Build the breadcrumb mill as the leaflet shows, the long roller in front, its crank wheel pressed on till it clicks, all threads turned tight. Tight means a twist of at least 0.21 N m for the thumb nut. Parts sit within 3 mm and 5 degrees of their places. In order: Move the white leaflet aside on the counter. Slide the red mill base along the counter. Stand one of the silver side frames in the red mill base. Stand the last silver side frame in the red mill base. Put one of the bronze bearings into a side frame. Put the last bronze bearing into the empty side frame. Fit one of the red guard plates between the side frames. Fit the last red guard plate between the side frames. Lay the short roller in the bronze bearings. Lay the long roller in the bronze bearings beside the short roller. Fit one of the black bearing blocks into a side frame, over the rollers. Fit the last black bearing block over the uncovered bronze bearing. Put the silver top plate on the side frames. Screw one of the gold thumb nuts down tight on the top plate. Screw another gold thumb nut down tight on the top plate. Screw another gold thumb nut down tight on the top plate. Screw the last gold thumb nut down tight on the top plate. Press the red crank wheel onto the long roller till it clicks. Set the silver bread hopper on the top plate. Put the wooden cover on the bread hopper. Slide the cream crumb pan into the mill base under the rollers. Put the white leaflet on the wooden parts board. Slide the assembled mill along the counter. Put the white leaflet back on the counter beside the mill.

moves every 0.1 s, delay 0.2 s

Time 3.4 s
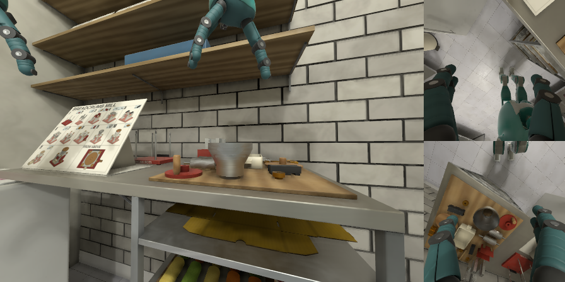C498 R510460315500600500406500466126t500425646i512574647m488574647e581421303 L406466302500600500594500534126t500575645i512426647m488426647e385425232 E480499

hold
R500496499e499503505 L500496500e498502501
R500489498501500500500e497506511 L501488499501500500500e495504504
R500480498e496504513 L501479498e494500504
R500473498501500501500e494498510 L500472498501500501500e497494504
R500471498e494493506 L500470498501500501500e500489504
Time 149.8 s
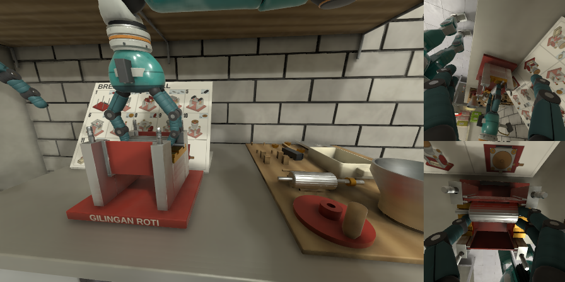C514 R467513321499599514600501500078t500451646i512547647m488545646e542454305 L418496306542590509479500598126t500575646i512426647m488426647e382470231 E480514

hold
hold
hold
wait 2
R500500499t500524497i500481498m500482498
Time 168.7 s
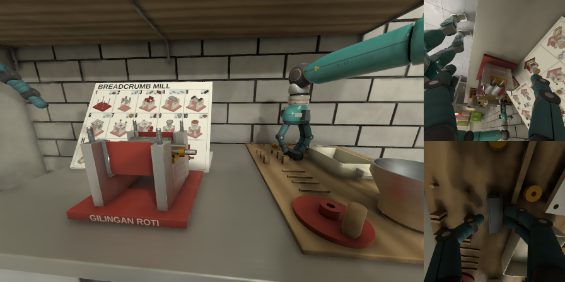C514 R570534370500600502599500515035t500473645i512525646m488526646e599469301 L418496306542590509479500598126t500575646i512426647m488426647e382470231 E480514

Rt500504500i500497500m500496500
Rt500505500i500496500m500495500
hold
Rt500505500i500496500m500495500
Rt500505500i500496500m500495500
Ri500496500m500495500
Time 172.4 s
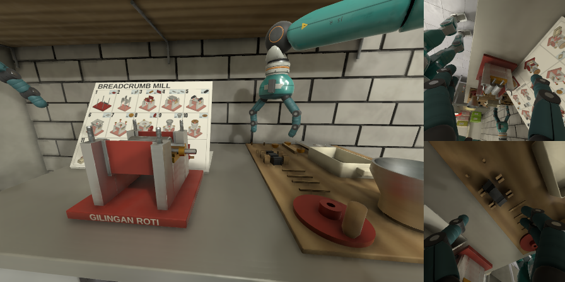C514 R545515356499600501569502428093t500445646i512554647m488555647e596459301 L418496306542590509479500598126t500575646i512426647m488426647e381469231 E480514

R506505506501533500500
R506504505500529500500e500498500
R505504505500524500500e500497499
R504503504501518500500
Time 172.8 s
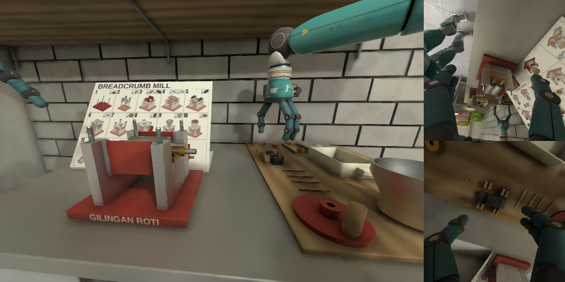C514 R548517359499600501520501402093t500444646i512555647m488555647e596459301 L418496306542590509479500598126t500575646i512426647m488426647e381469231 E480514

R503502503500512500500
hold
R500501500500501500500
hold
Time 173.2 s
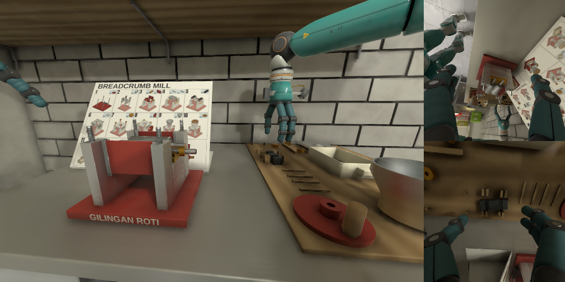C514 R549518360499600501501501400093t500444646i512555647m488555647e596459301 L418496306542590509479500598126t500575646i512426647m488426647e381469231 E480514

hold
hold
hold
hold
R501509501
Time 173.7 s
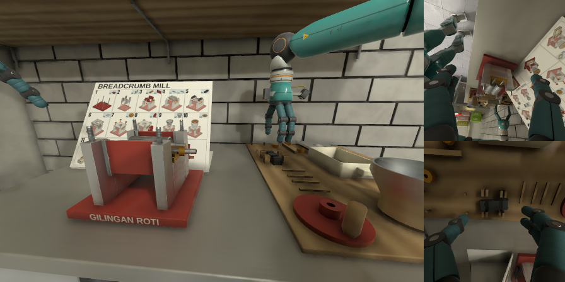C514 R549518360499600501501502400093t500444646i512555647m488555647e596459301 L418496306542590509479500598126t500575646i512426647m488426647e381469231 E480514

R502518501500500501500
R502525501499500502500
R501527500
R500526500500499501500
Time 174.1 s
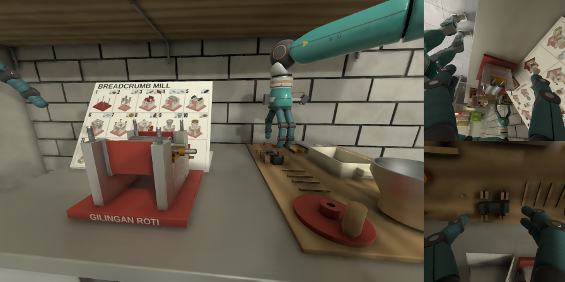C514 R550525360498600501501501400093t500444646i512555647m488555647e597462301 L418496306542590509479500598126t500575646i512426647m488426647e381469231 E480514

R500521500
R500516500
R500513500
R500507500
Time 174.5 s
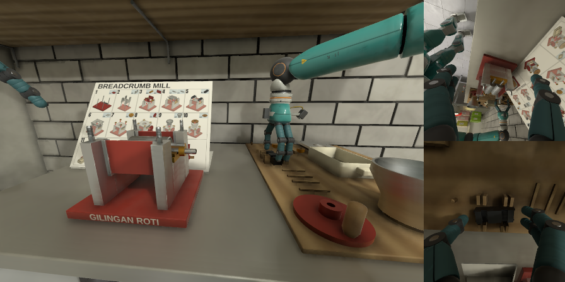C514 R550535360497600501502501400093t500444646i512555647m488555647e597466302 L418496306542590509479500598126t500575646i512426647m488426647e381469231 E480514

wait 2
Rt500506500i500497500m500496500
Rt500507500i500496500m500495500
Rt500505500m500495500
Ri500496500m500495500
